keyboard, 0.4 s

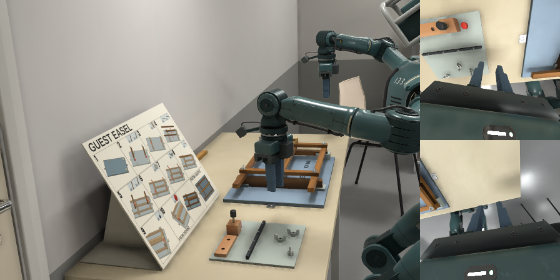R 429 348 1903, 1 100 1, 31 -1 95, 30. L 138 438 1181, 0 100 0, 61 0 79, 27. Base. Camera 1323, -2 26 97, 100 6 0

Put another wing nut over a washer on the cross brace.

L> a4 f7 s89 q9
